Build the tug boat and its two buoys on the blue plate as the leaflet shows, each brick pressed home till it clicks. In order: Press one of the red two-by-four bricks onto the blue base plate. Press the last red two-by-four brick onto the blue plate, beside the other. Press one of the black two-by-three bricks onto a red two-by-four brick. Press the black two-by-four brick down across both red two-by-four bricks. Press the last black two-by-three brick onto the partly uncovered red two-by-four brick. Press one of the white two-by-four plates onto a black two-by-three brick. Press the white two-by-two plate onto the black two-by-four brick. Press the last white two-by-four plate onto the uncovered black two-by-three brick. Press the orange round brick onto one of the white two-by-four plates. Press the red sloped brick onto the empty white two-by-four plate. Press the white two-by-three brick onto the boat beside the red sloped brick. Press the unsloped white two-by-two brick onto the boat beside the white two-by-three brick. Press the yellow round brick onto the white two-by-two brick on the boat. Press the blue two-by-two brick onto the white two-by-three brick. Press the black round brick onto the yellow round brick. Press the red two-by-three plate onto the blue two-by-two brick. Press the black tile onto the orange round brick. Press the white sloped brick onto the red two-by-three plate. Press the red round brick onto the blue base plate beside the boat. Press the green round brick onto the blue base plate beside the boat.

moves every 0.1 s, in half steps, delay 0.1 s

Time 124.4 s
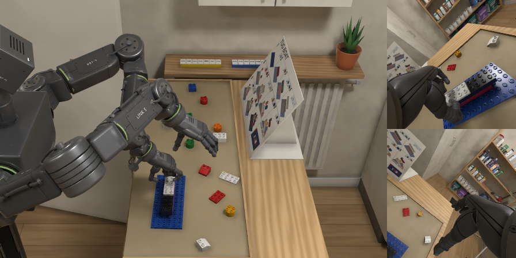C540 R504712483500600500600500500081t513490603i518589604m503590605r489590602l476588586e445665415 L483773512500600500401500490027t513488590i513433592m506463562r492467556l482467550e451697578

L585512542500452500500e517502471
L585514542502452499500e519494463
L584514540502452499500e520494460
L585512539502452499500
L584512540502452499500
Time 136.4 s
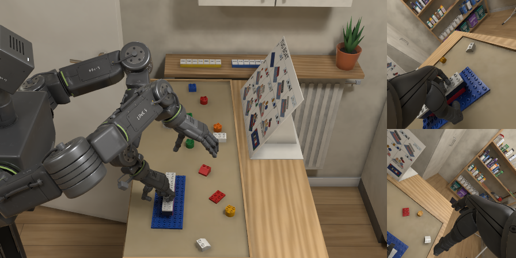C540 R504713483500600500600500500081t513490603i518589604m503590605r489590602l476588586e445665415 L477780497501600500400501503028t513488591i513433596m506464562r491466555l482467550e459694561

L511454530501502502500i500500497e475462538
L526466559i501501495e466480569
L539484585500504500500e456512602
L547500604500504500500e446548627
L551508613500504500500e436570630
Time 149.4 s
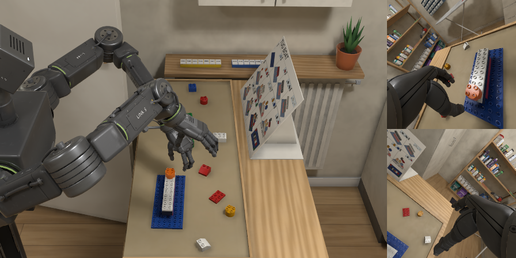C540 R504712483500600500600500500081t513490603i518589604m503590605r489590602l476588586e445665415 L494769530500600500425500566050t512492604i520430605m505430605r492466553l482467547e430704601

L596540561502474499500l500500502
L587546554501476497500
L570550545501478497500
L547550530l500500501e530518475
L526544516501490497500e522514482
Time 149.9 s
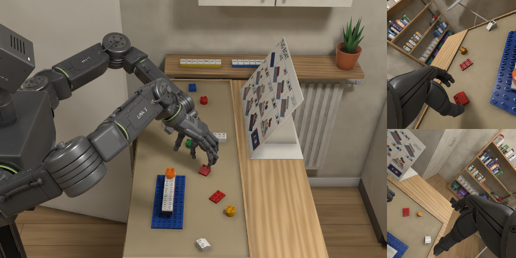C540 R504713483500600500600500500081t513490603i518589604m503590605r489590602l476588586e445665415 L512778541499600499415500553050t512492604i520429605m505430605r492467555l482467550e436707597

L510528506
hold
L497504499502500499500
hold
hold
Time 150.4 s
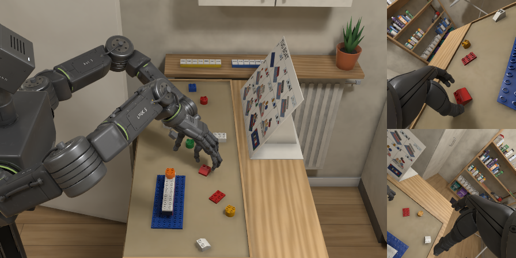C540 R504713483500600500600500500081t513490603i518589604m503590605r489590602l476588586e445665415 L514783543500600500414500551050t512492604i520429605m505430605r492467555l482467550e438709595

hold
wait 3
L496522497t500494500i499506500m500505500
L496540497
L496544497m500505500
L496530497t500496500i500505500m500505500
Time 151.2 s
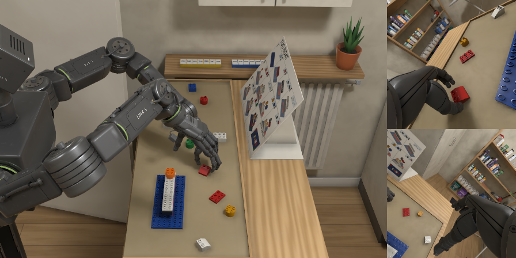C540 R504713483500600500600500500081t513490603i518589604m503590605r489590602l476588586e445665415 L514786543500600500414500551042t513488604i520434605m505433605r492467555l482467550e439710595

Lt500496500i500505500m500505500
Lt500496500m500505500
Lt500496500i500504500m500505500
L499500498t500496500i500504500m500505500
L499500498t500501500i500504500m500503500
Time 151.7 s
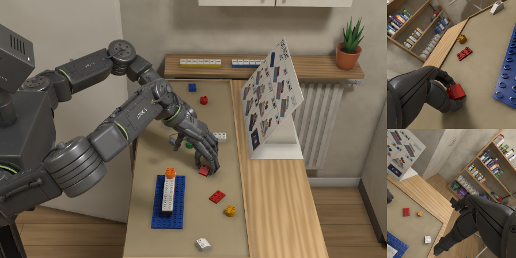C540 R504713483500600500600500500081t513490603i518589604m503590605r489590602l476588586e445665415 L514790543500600500414500551030t513483604i520440605m505441606r492467555l482467550e440712594

L497498495t500498500i500501500
L491486487500496500500t500491498i500502499m500503498r500499499l500500499
L482472473500492500500t501485497i500504499m500506498r500500498l500500498
L467460449500484500500t501484496i499506498m500507497r500500497l501500498
L454454427500478500500t501485497i499507499m500508498l501500498
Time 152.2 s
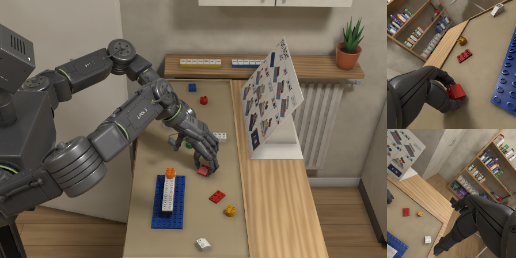C540 R504713483500600500600500500081t513490603i518589604m503590605r489590602l476588586e445665415 L513788540500600500413500549027t513482604i520442605m505442605r492466554l482467549e440712594

L444450409500474500500m500508497r500500498l501500498
L442448400500472500500r500500498l500500498
L440448396500470500500r500500498l500500498e533486467
L438448397500470500500
L437446395500468500500r499500498l500500498
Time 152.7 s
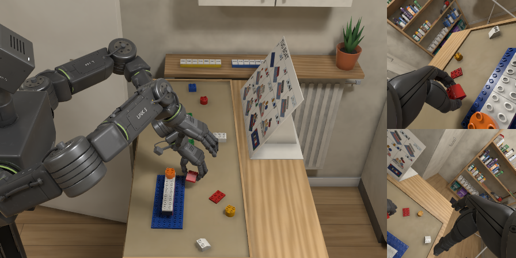C540 R504713483500600500600500500081t513490603i518589604m503590605r489590602l476588586e445665415 L502778522500600500405500532027t513482604i520442605m506442605r492467550l482467546e442710592

L436448393500470500500
L436452393500470500500e559466413
L434460394500470500500r500499499l500499499e560444395
L440482405500472500500e555434384
L451508422500476500500e545442387
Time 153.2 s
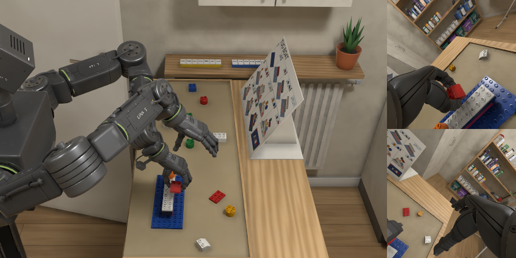C540 R504713483500600500600500500081t513490603i518589604m503590605r489590602l476588586e445665415 L489768501500600500401500511027t513482604i520442605m506442605r492466548l482467544e452704578

L467528449e529458413
L483534475500492500500r500499499l500499499e517474442
L494526492e509486469
hold
hold
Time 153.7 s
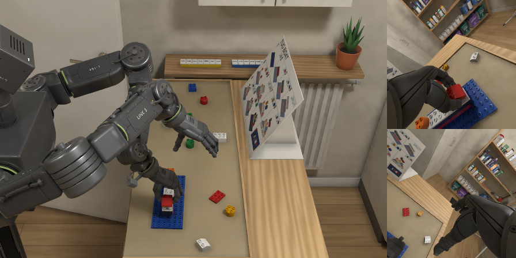C540 R504713483500600500600500500081t513490603i518589604m503590605r489590602l476588586e445665415 L484773493500600500400500502027t513482604i520442605m506442605r492465547l482465543e459696562

L498500501
Lr500499499
hold
hold
hold
L499500503
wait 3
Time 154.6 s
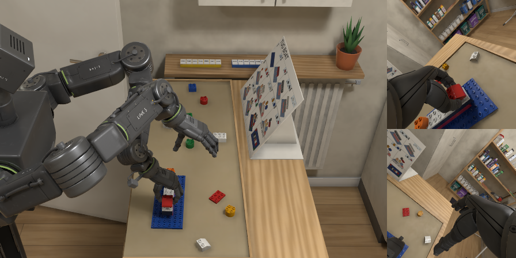C540 R504713483500600500600500500081t513490603i518589604m503590605r489590602l476588586e445664415 L484774493500600500400500502027t513482604i520442605m506442605r492464547l482465543e459695562

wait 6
L496502502
L497506504500502500500
L497510504
L498510501
L497510499
L497508499
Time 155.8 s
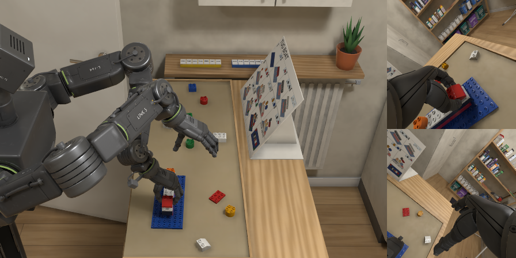C540 R504713483500600500600500500081t513490603i518589604m503590605r489590602l476588586e445664415 L484775494500600500400500503027t513482604i520442605m506442605r492464547l482465543e459696562

L497508499
L498506501t502485497m499507498
L498506501
hold
hold
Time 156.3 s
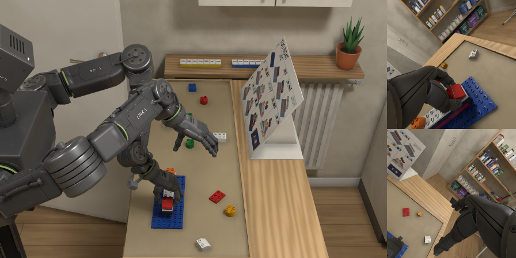C540 R504713483500600500600500500081t513490603i518589604m503590605r489590602l476588586e445664415 L484776494500600500400500503027t513482604i520442605m505442605r492464547l482465543e459697562

hold
L498506501t503477493i499511497m500511497r500500501
L498510501t504468488i498516495m500516494
L498514501t504467487i498516494
L497518499t504467486i498517494m499517493
L499518498r499500499
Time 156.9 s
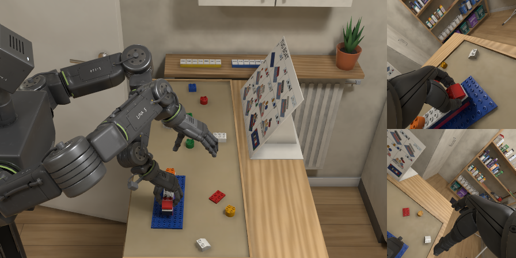C540 R504713483500600500600500500081t513490603i518589604m503590605r489590602l476588586e445664415 L484777494500600500400500503025t513481604i519443605m506443605r492464547l482465543e459698562

L500518500
hold
L498516501
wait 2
L498508501t502482495i499508498m500509497
L498502501t500499500i500500501m500501500
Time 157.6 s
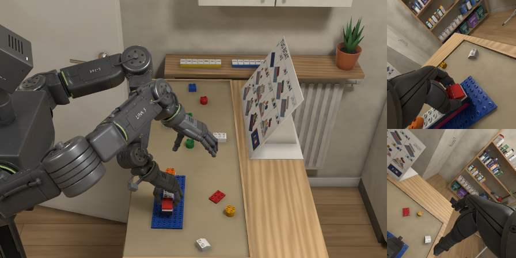C540 R504713483500600500600500500081t513490603i518589604m503590605r489590602l476588586e446665415 L484778493501600500400501503025t512481604i519443605m504443605r491464547l482465543e459699562

L498500501t500501500i500499500m500499500
L496498502t500501500i500498500m500498500
L496494500t500501500i500498500m500498500
L496486500t500501500i500497500m500497500
L498470501t500507500i500492500m500492500r500500502l500500502e494476501
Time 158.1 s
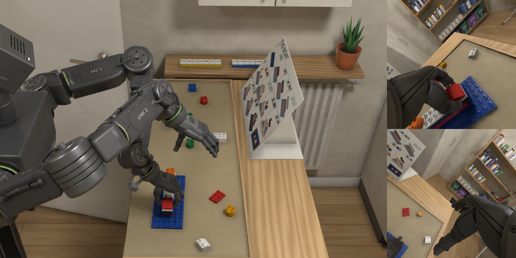C540 R504713483500600500600500500081t513490603i518589604m503590605r489590602l476588586e445664415 L485778494500600500400500503031t512484604i519441605m504441605r491464547l482465543e459699562

L502454508502496499500t500508500i500489500m500490500r500501503l500501503
L514448531502484499500i500492500m501492500r500502506l501502505
L524454555500472500500r500500504e478458527
L533470577500460500500m501498500r500500503l500500503e476460532
L540484590500454500500r500500502l500500501e477470534
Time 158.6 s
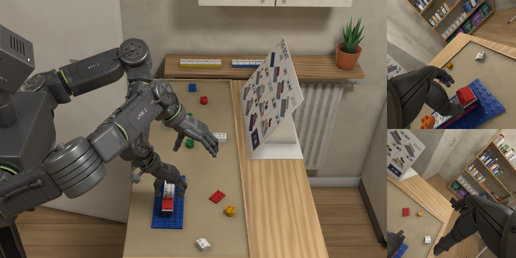C540 R504713483500600500600500500081t513490603i518589604m503590605r489590602l476588586e445665415 L486770497500600500400500496049t512492604i519430605m505430605r491466552l482467547e457693565

L542496595500452500500l500500501e481490537
L543504597500452500500r500500502l501500501e483504538
L543508597502452499500l501500501e485510537
L543510597503452501500r500500501e486512534
L543510597503452501500l500500501e488514529
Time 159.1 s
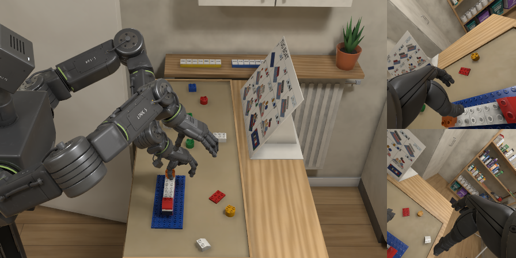C540 R504713483500600500600500500081t513490603i518589604m503590605r489590602l476588586e445664415 L495769516500600499407500464050t512493604i519430605m506430605r491466555l482467549e452690573

L543510597502452499500e490518525
L543510597502452499500e491516522
L541510596502454499500e492516520
L541510596500454500500e495516516
L542510595500454500500
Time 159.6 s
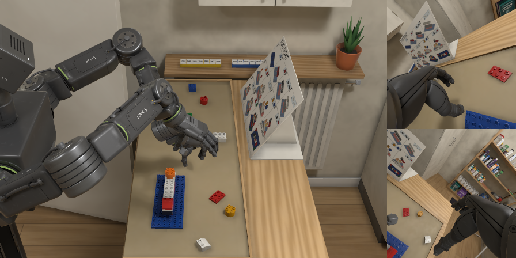C540 R504713483500600500600500500081t513490603i518589604m503590605r489590602l476588586e445665415 L504771536499600500424500435050t512493604i519430605m506430605r491466555l482467550e450693578

L543510597502452499500
L543510597502452499500
L542510595502452499500
L542510595501452497500e510522493
L542510595502452499500
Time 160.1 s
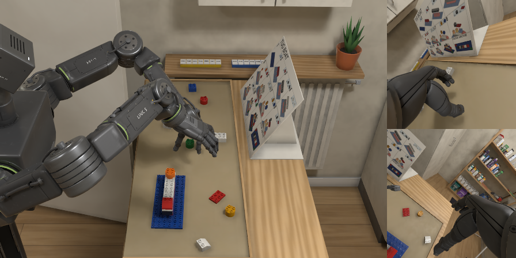C540 R504713483500600500600500500081t513490603i518589604m503590605r489590602l476588586e445664415 L513774556499600500449499414050t512493604i519430605m506430605r491466555l482467550e449697581

L542510595502452499500
L542510595502452499500
L541512593502454499500
L538518586502458499500
L533526573502462499500
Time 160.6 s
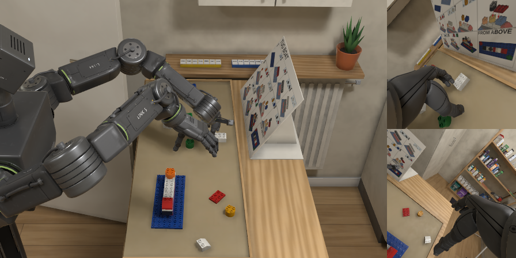C540 R504713483500600500600500500081t513490603i518589604m503590605r489590602l476588586e445665415 L522776576499600500481499402050t512493604i519430605m506430605r491466555l482467550e452703578

L522534552501472497500
L512536528
L504526512
L501514502502498499500
hold
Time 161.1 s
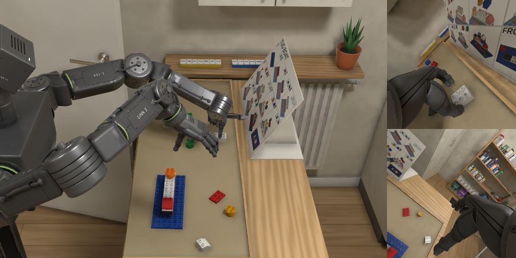C540 R504713483500600500600500500081t513490603i518589604m503590605r489590602l476588586e445665415 L527783586499600499499499400050t512493604i519430605m506430605r491466555l482467550e456711573

hold
hold
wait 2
L496496497
L495496496
L495496496
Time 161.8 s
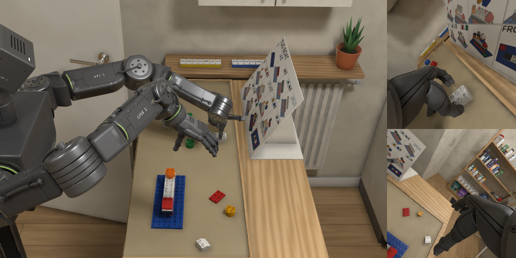C540 R504713483500600500600500500081t513490603i518589604m503590605r489590602l476588586e445665415 L528783586499600500499500400050t512493604i519430605m506430605r491466555l482467550e456712572

hold
hold
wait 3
L496514497t500493500i500505500m500505500
L495528498
L495532498i501505500m500505500
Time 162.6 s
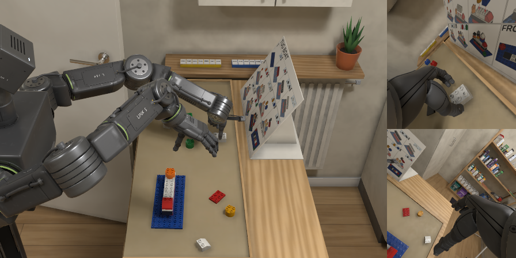C540 R504713483500600500600500500081t513490603i518589604m503590605r489590602l476588586e445665415 L527784586499600500499500400045t512490604i519432605m506432605r491466555l482467550e456712572

L495524498t500496500i501505500m500505500e508512485
Lt500496500i500505500m500505500e505506488
L497502499i500505500m500505500
Lt500497500i500505500m500505500
Lt500497500i500504500m500505500
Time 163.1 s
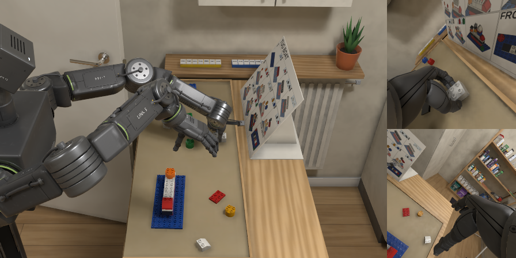C540 R504713483500600500600500500081t513490603i518589604m503590605r489590602l476588586e445664415 L527788586499600500499500400031t512483604i520440605m506440605r491466555l482467550e457714571

Lt500501500i500505500m500505500
L495496496t500498500i500501500m500501500
L491486487502506499500t501491499i499503499m500502499r500500499l501500499
L484476472502514499500t502484497i499504499m499504498r500500498l501500498
L473468453500526500500t501484497i499506499m499506498
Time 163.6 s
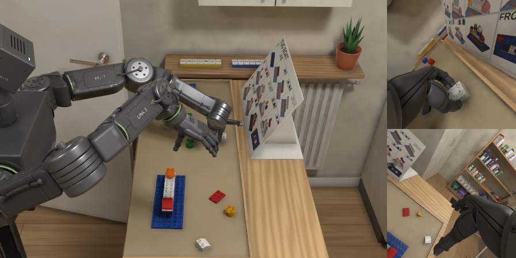C540 R504713483500600500600500500081t513490603i518589604m503590605r489590602l476588586e445664415 L527788585500600500498500400028t513483604i520442605m506442605r491466555l482467550e457714571

L463466433500536500500i499508498m500508497r500500498l501500498
L456466419500544500500i499509498r500500498l501500498
L452466410498548501500r500500498e479452529
L450466407498550501500t501485497r500500498l500500498e477452525
L449466405498550501500e481454516
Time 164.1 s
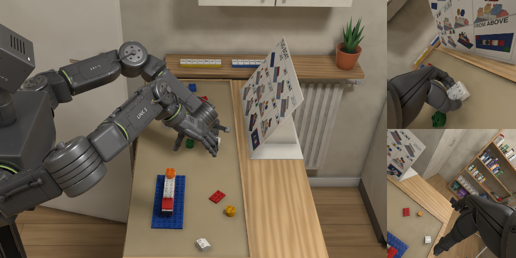C540 R504713483500600500600500500081t513490603i518589604m503590605r489590602l476588586e445664415 L520781571500600501471501404027t512482604i520443605m506442605r491466552l483467547e452704579

L450466407498550501500m499507498r500500498l500500498
L450466407498550501500
L450466407498552501500r500499498l500499498
L450468407500552500500
L449468405500552500500e495474496
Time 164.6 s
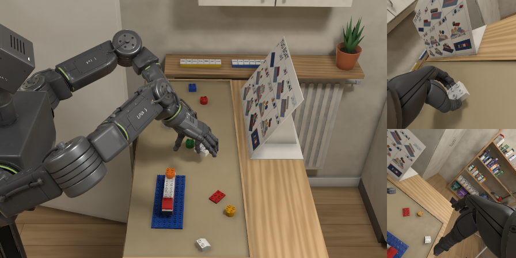C540 R504713483500600500600500500081t513490603i518589604m503590605r489590602l476588586e445665415 L510775553500600500440501420027t512482604i520443605m505442605r492465549l482466544e448696582

L451466404500552500500r500499498l500499499e496470493
L451466404499552503500e499472489
L451466404499552503500e502476486
L450466407499552503500e502476486
L450468407498552501500e502476483
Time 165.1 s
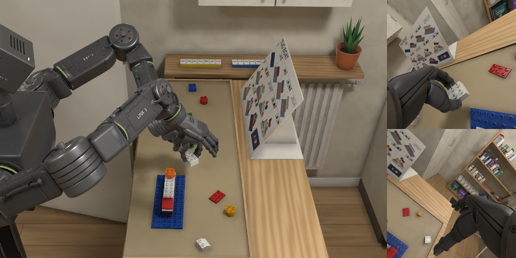C540 R504713483500600500600500500081t513490603i518589604m503590605r489590602l476588586e445665415 L500768534500600501416501446027t512482605i520443605m505442605r492464547l482465543e447691581

L450468407498550501500e505476479
L450468407500550500500e508478476
L449472405500552500500e509478470
L451480406500552500500
L454498416498546501500
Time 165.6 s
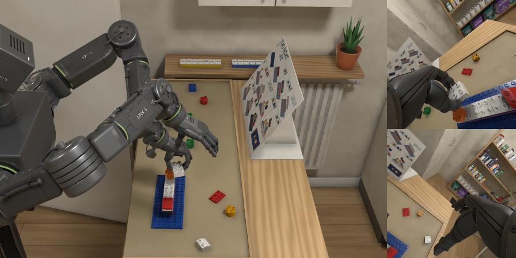C540 R504713483500600500600500500081t513490603i518589604m503590605r489590602l476588586e445664415 L490762515501600501402501479027t512482605i520443605m505442605r492464547l482465543e448686577

L461518428498540501500
L473534451498528501500
L484540474
L493532490
hold
